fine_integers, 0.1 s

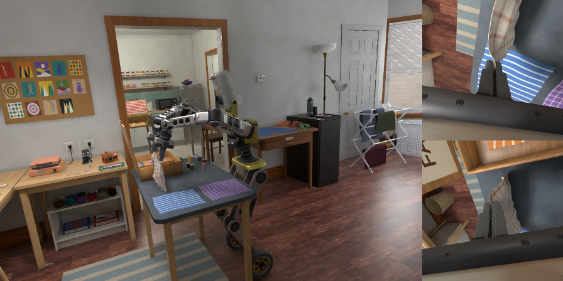R 598 -67 1012, 31 1 -95, -95 -4 -31, 2. L 589 153 1013, 30 1 -95, -95 -4 -30, 2. Base. Camera 817 1611 1416, -35 -91 -21, -93 37 -7
59752,-6675,101209,-20896,20091,-3217,178,58855,15307,101298,-20934,20130,-3124,167,0,0,0

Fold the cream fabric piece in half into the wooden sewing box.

58431,-6720,99101,-20773,19977,-3385,0,57395,15208,99087,-20782,19977,-3406,0,11,-1,-1
